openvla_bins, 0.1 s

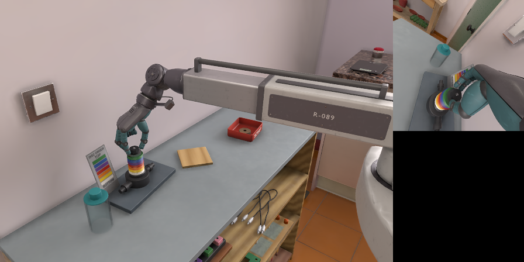R -193 51 1002, 2 87 49, -85 27 -45, 31, tips 15 25 122, 24 71 123, 7 70 123, -8 32 78, -18 32 70. Base. Camera 1535, -1 -87 -48

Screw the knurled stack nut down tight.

128 128 128 128 121 125 64 128 128 128 128 127 128 128 126 128 128 128 128 128 128 128 128 128 128
